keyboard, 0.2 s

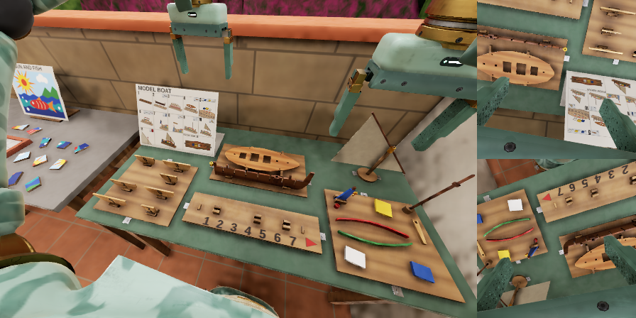R 218 157 198, 0 100 0, -96 0 30, 110. L -82 143 437, 0 100 0, -96 0 29, 110. Base. Head 17 47. Camera 572, 0 73 68, 100 0 0

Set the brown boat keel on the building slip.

B 13 -6 2.9
